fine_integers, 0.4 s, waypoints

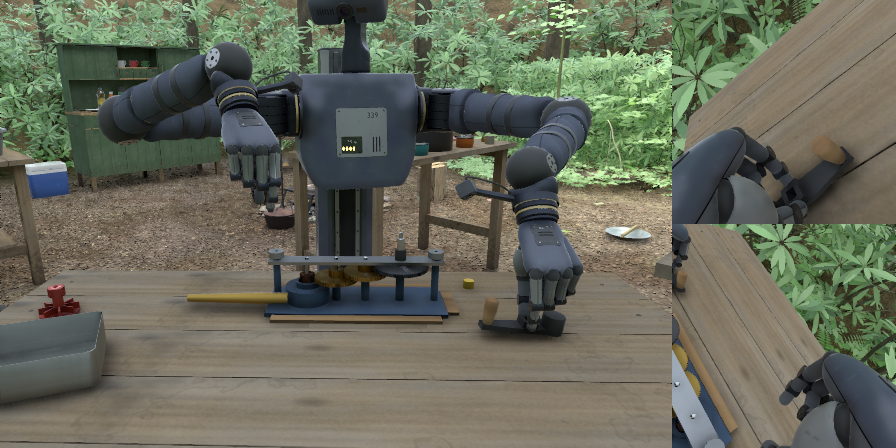R 552 -250 189, 0 0 -100, 97 26 0, 23, tips 15 20 124, 16 73 125, 6 43 74, -10 40 66, -22 39 60. L 696 120 28, -1 0 -100, -98 20 1, 6, tips 20 -33 124, 19 -63 126, 7 -45 62, -10 -43 56, -22 -42 51. Base. Camera 1305 -274 360, -95 17 -27, 18 98 -1
55191,-25035,18876,-19122,-24888,-15,2301,1525,2027,12396,1552,7324,12505,613,4332,7405,-996,4044,6627,-2155,3916,5956,69572,12004,2830,19768,-24305,-148,636,2033,-3259,12391,1894,-6323,12596,685,-4468,6237,-998,-4313,5573,-2187,-4167,5069,0,0,0

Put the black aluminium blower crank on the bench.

55132,-25038,18884,-19120,-24890,-21,2344,1537,1993,12401,1547,7340,12506,605,4372,7328,-998,4048,6635,-2099,3906,5891,69546,11909,2111,19810,-24312,-91,839,2105,-3046,12384,1582,-6483,12564,683,-4470,6229,-1010,-4340,5559,-2150,-4167,5064,-20,0,-2
